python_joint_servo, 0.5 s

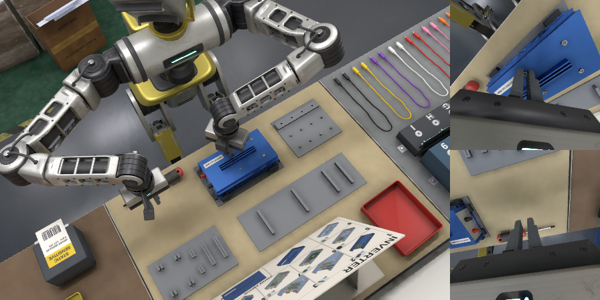R joints 91 64 -84 122 -86 96 -125, 368 -250 120, 0 0 -100, 5 -100 0, 11. L joints 107 15 -108 117 -81 70 45, 316 8 72, 0 -1 -100, 79 61 -1, 8. Torso joints 341. Base. Camera 835 -209 1155, -43 17 -89, 48 87 -7
right.servo_j([1.583, 1.120, -1.460, 2.121, -1.502, 1.670, -2.184])
right.gripper.move(0.011)
left.servo_j([1.864, 0.269, -1.892, 2.037, -1.412, 1.226, 0.782])
left.gripper.move(0.008)
torso.move(0.341)
base.move(0.000, 0.000, 0.000)

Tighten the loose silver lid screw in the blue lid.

right.servo_j([1.582, 1.119, -1.461, 2.122, -1.503, 1.669, -2.183])
left.servo_j([1.815, 0.284, -1.848, 2.038, -1.443, 1.282, -0.328])
left.gripper.move(0.000)
